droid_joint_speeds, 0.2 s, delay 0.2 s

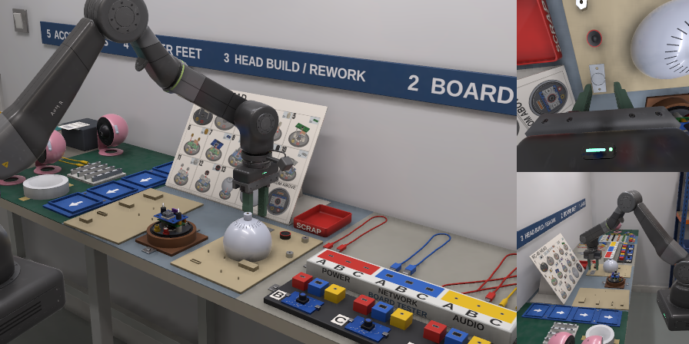R joints 31 53 68 0 59 70, 534 -366 44, 0 1 -100, -98 21 0, 41. Torso joints 435. Base. Camera -630 -959 596, 84 43 -33, 45 -89 1

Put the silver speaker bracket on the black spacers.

[0.00, 0.01, -0.02, 0.00, 0.01, 0.00, 0.63, 0.000, 0.000, 0.000, 0.00]
